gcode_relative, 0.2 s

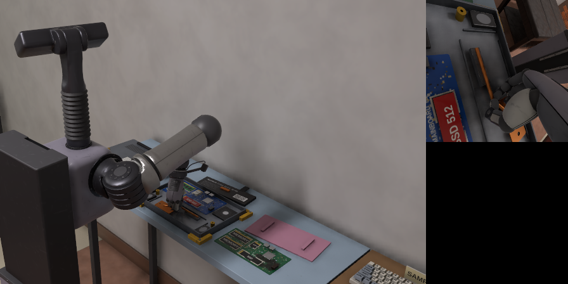R 422 -19 17, 28 11 -95, -88 -37 -30, 0, tips 14 32 89, 16 44 91, 5 37 56, -8 34 50. Base. Camera -699 -1060 991, 70 57 -43, 64 -77 3

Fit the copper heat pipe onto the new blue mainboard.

G91 G1 X2.3 Y-1.0 Z16.1 A0.0 B0.0 C0.0 S0.4
